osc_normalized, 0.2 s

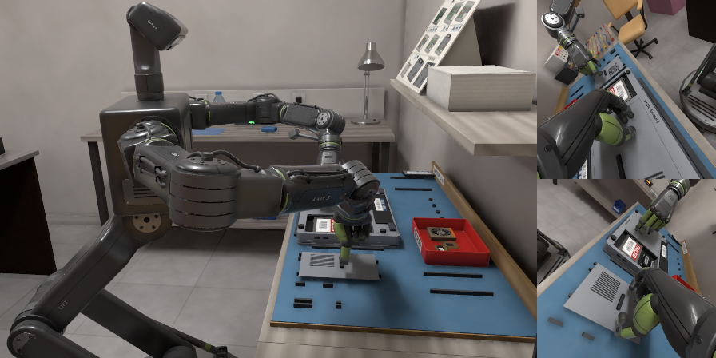R 425 -266 43, -1 -1 -100, 24 97 -2, 30, tips 16 16 107, 16 78 107, 6 44 74, -10 40 66, -21 39 60. L 445 14 60, 0 0 -100, 24 97 0, 12, tips 15 -33 124, 24 -60 126, 6 -58 126, -10 -40 66, -21 -39 60. Base. Camera 206 -1072 485, 8 95 -31, 100 -9 -3

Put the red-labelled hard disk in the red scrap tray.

[0.000, 0.000, 0.117, 0.000, 0.000, 0.000, 0.38, 0.000, 0.000, 0.000, 0.000, 0.000, 0.000, 0.000, 0.000, 0.000, 0.000, 0.000, 0.000, 0.000, 0.000, 0.000, 0.000, 0.000, 0.000, 0.000, 0.000, 0.000, 0.77, 0.000, -0.008, 0.005, -0.006, 0.007, 0.001, 0.000, 0.000, 0.000, 0.000, 0.000, 0.000, 0.000, 0.000, 0.000, 0.000, 0.000, 0.000]
